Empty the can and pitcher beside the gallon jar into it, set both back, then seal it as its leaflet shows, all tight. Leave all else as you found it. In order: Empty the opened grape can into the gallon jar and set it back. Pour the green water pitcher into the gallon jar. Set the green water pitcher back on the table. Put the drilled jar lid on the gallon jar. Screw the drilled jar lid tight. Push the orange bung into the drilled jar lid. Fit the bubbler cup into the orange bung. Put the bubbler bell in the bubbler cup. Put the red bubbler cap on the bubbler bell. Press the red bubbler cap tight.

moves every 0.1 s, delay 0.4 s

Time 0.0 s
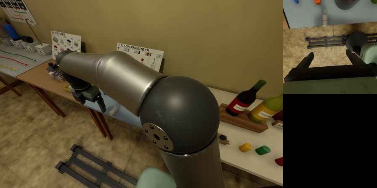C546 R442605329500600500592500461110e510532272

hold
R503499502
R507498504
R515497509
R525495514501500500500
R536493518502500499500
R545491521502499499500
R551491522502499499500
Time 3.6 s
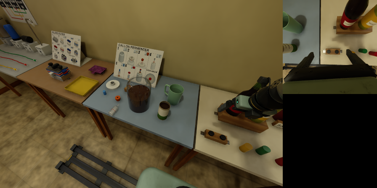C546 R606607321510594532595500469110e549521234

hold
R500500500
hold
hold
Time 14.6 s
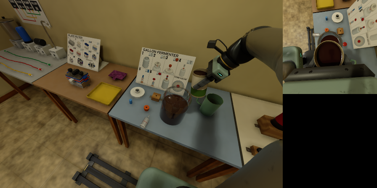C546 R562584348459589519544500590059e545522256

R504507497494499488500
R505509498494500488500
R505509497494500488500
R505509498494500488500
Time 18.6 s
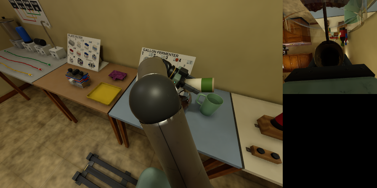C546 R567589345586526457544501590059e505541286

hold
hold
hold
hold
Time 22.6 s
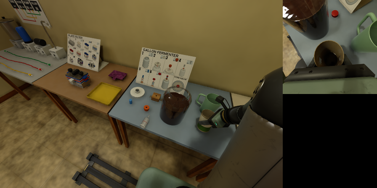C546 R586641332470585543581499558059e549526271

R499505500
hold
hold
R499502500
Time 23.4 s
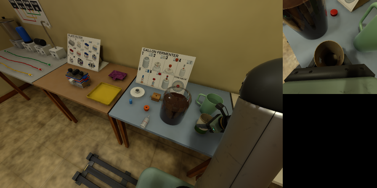C546 R587648333467582548582500557059e554530281

R499499500499499500523
hold
R500500500500500500500
hold
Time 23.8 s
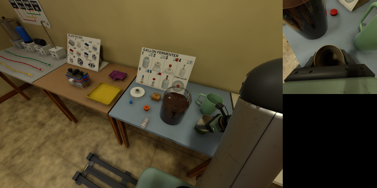C546 R587648333468582547583500556091e553530280

hold
hold
hold
hold
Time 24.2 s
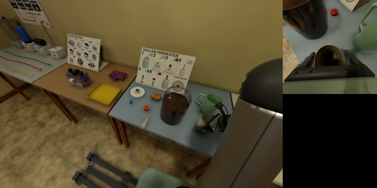C546 R586648333467582547582500557099e553530280

hold
hold
hold
hold
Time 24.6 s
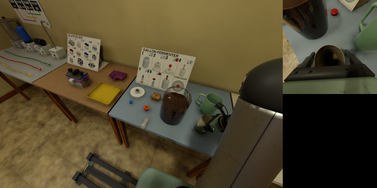C546 R586648333467582547582500557099e553530280

hold
R502496498
R504491495
R507483490
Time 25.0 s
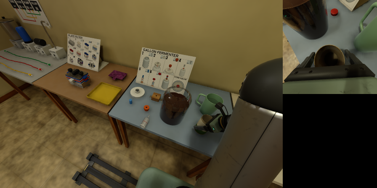C546 R586648333467582547582500557099e553530280

R509477487500500500511
R511475487500499500500
R513476491500497501500
R519475498501495501500e502500499
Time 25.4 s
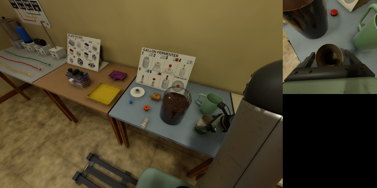C546 R588645331468582547582500557099e553529278

R526472506501492501500
R533471513501489502500
R539471519502488502500
R541477526502487502500
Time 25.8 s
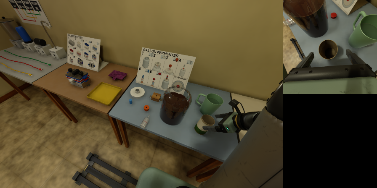C546 R593634326466582546581500559110e553525269

R541484530502486502500
R538492534503486503500e537534540
R533498535503488503500e536536535
R525504532502491502500e530532526
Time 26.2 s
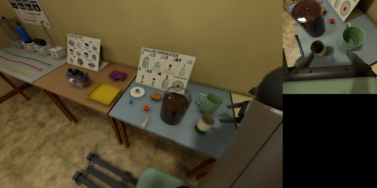C546 R609620333457580541569500572110e559529278

R517507526502494501500e522526518
R506511521502496501500
R499514516501498500500
R495512509500499500500
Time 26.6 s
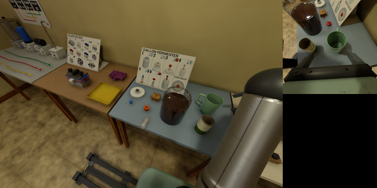C546 R625618347446578533554501584110e574544294

R494509505
R497506502
R499502501
hold
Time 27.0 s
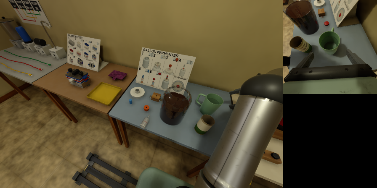C546 R627622355444577531549500587110e580552301

hold
hold
R497503501
R494508503
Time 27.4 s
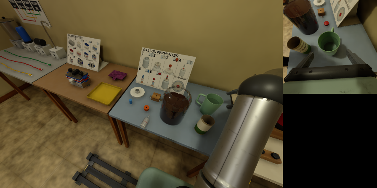C546 R626624356444577531549500587110e580553302

R489514506
R485520508
R482524510501499500500
R481525510
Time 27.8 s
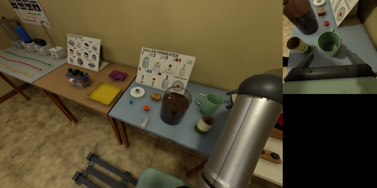C546 R625625357444577531549500587110e580553302

R482524510500500499500e489505510
R484522509
R488516506
R493509503
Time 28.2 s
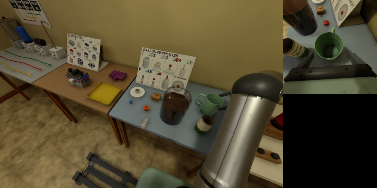C546 R618634360443576531548500588110e577554304

R496504502
hold
hold
R501500500500500500460
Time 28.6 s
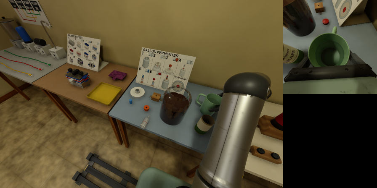C546 R612643364444577531548499588110e574556308

R501500500500500500460
R500500500500500500460
R500500500500500500490
R500500500500500500490
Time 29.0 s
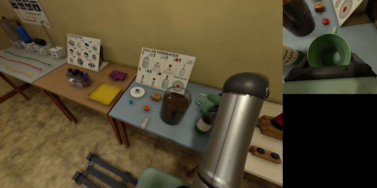C546 R611643364444577531548499588110e573556308

R500500500500500500490
hold
hold
hold
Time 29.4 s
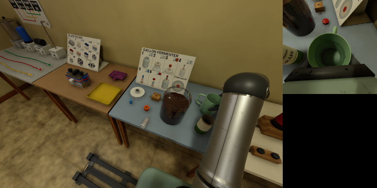C546 R611643364444577531548499588091e573556308

hold
R500496501
R500492501
R499484500
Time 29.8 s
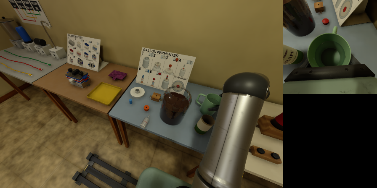C546 R611643364444577532548499588091e573556308

R499477499500501499500
R496469497501502497500
R491463496502503495500e477475483
R484461494502504492500e468469477
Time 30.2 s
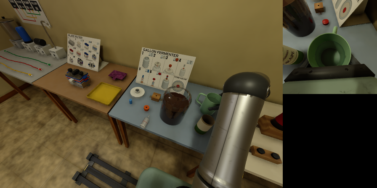C546 R611642364444577531548499588091e573555307

R478461493501505490500
R474461492502506490500
R472462492502506489500
R470464492502506489500
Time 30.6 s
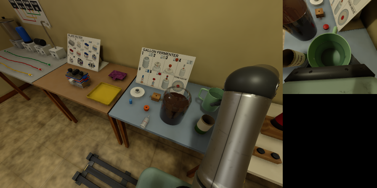C546 R608628363451580534551495586091e567547302

R469464493502506489500
R468466494502506490500
R468467494502505490500
R470469495502505491500
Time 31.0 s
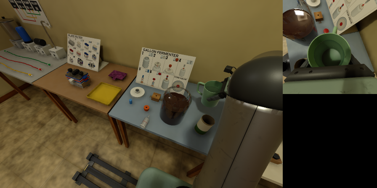C546 R596612360469586540557483580091e551532284

R473472496501504493500
R477478497501502496500
R482483498501501498500
R488488498
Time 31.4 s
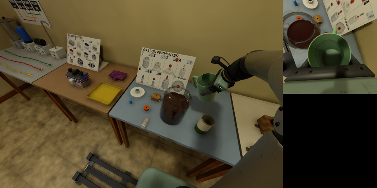C546 R582598357487589544561472574091e545522259

R493492499
R496496499
hold
R500498500
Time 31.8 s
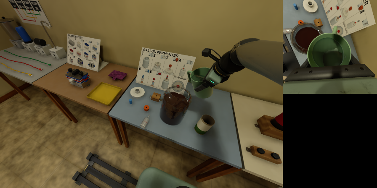C546 R573589356494589546561467572091e549520245

R501498500
R501498499500500499500
R501499499500500497500
R501501500501500496500
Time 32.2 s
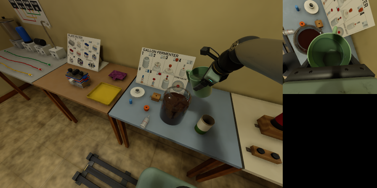C546 R571588355494589546561467572091e549520243

R502503500501500492500
R503503499500500488500
R503503499500500487500
R502503500501500488500
